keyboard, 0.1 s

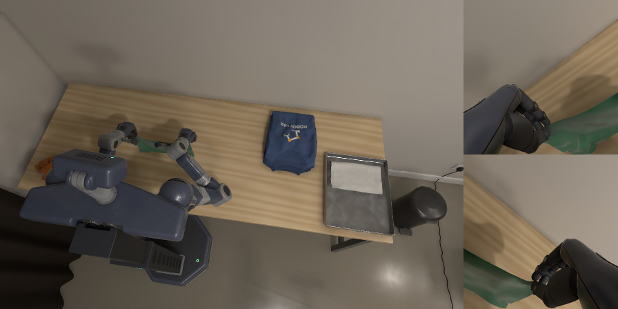R -247 1255 664, 2 99 15, 13 -15 98, 0, tips 15 35 123, 21 49 125, 4 49 125, -12 47 122, -28 49 109. L -525 1256 701, 2 99 16, -14 16 -98, 0, tips 15 -35 124, 21 -49 125, 4 -47 125, -13 -47 122, -28 -49 109. Base. Camera 1460, -1 91 42, 100 1 0

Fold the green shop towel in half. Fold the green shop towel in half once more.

R> a2 f3 s16 k1 L> a2 f2 s16
